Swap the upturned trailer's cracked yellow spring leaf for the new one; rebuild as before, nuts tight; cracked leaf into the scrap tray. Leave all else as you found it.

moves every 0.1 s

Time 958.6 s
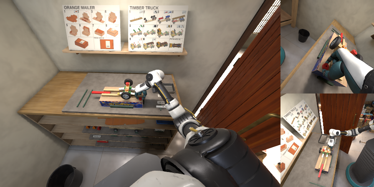C546 R502645376500600499400500505011t515528624i515564625m507545564r490543557l479541552e558617308 E467546

R500506499
hold
hold
Rt501505499i501495499
Rt500502500i500498500
Rt500499500i500501500
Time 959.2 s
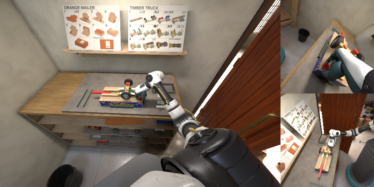C546 R502647376500600500400500505011t515528624i515564626m507545564r490543557l479541552e558618308 E467546

Rt500497500i500503500
Rt500496500i500504500
hold
Rt500499500i500503500m500498503r500498503l500499503
Rm500498507r500498504
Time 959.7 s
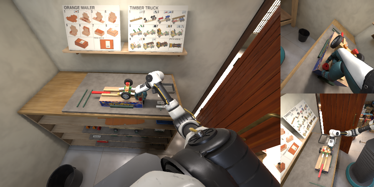C546 R502647376500600500400500505017t515524624i515569626m507545565r490542558l479541552e558618308 E467546

Rm500499507r500499504
Rm500500506l501498503
R499497499m500500502r500500502l501498503
R499492499m499500502r500500502
R499484498r500500502l500500502
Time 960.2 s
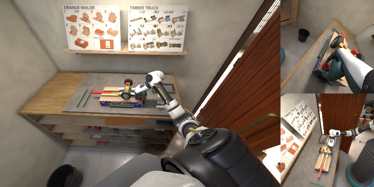C546 R502646376500600500400500505017t515524624i515570626m506543573r490541563l479538557e558618308 E467546

R500472499r500500502
R500462499r500500502
R499455499l500501501
R496453500
R487458504
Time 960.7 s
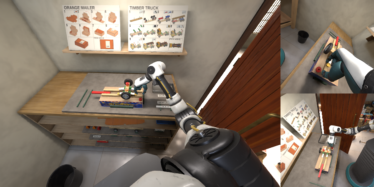C546 R502629376500600500400500505017t515524624i515570626m506543574r490541566l479539559e559612313 E467546

R477465508
R466478511
R460488513
R458495513
R462498512
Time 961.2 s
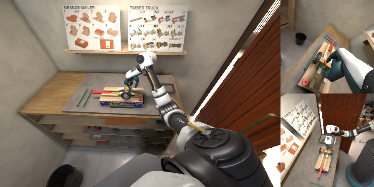C546 R486619382500600499400500505017t515524624i515570626m506543574r490541566l479539559e536609320 E467546

R471504509
R479510506
R489517503
R495520501
R499519499
